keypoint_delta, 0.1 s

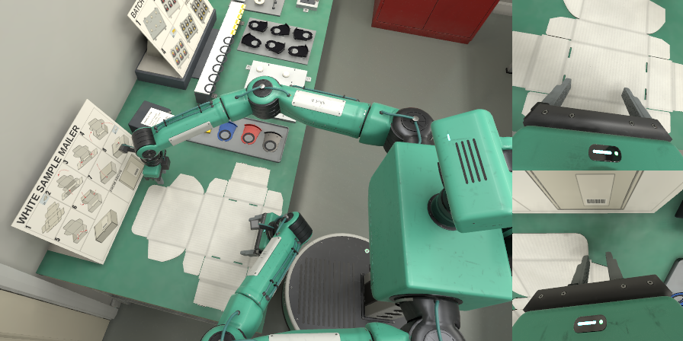R -300 1102 555, 0 100 -1, 7 1 100, 32. L 4 1091 340, -60 79 14, 23 0 97, 99. Base. Camera 1143, 2 88 47, 100 -2 0

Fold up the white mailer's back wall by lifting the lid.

R500503500501500521498499481 L501506500
